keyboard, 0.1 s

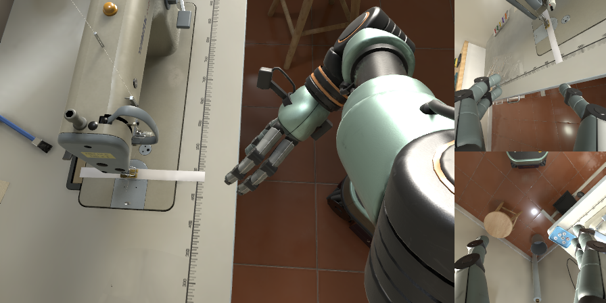R 210 291 711, 0 100 0, -75 0 -66, 126, tips 0 -75 146, 12 74 147, -12 74 147. L 10 514 163, -66 62 -43, 20 70 69, 90, tips 0 54 146, 12 -53 147, -12 -53 147. Camera 1401, -4 94 33, 100 4 0

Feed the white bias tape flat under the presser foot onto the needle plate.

esc
